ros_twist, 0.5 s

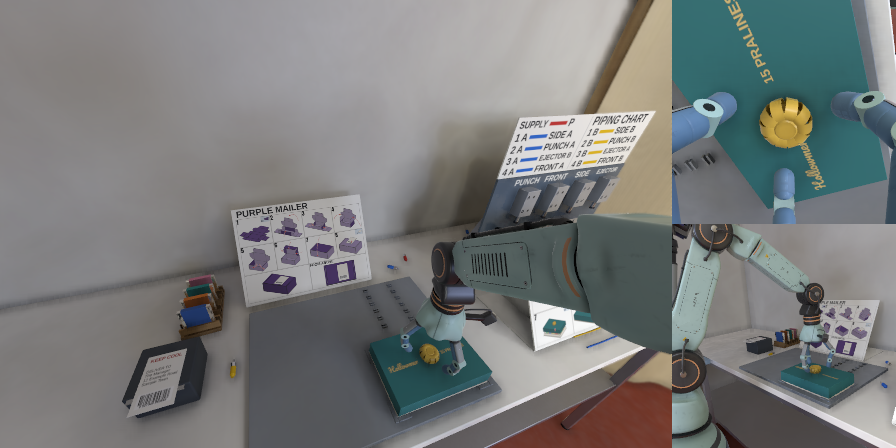R 390 -2 944, 2 -1 -100, -82 57 -2, 77, tips 0 -47 146, 40 23 146, -41 24 147. Base. Camera 68 210 1460, 86 0 -51, 0 -100 0

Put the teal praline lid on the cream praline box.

twist: {linear: {x: 0.000, y: 0.000, z: 0.185}, angular: {x: 0.00, y: 0.00, z: 0.00}}
gripper: {position: 0.078}
thumb: {thumb_x: 0.000, thumb_y: 0.000, thumb_z: 0.000}
index: {index_x: 0.000, index_y: 0.000, index_z: 0.000}
middle: {middle_x: 0.000, middle_y: 0.000, middle_z: 0.000}
cmd_vel: {linear: {x: 0.000, y: 0.000}, angular: {z: 0.000}}
